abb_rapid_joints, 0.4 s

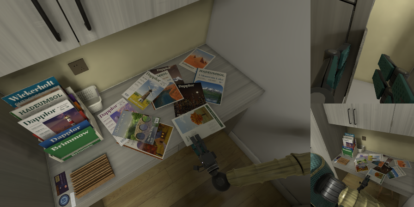R joints 20 56 101 119 -65 75 21, 573 -231 11, 100 -5 0, 0 1 100, 52. Torso joints 725. Base. Camera 340 66 909, 52 -20 -83, -46 -89 -7
MoveAbsJ [19.7,55.5,100.6,119.1,-65.4,75.2,21.1], vmax, fine, tool0;
g_MoveTo 51.8;
Set_torso [725.3];
Set_base [0.0,0.0,0.0];

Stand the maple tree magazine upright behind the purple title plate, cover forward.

MoveAbsJ [19.2,51.6,101.1,118.9,-64.0,80.5,17.3], vmax, fine, tool0;
g_MoveTo 9.8;
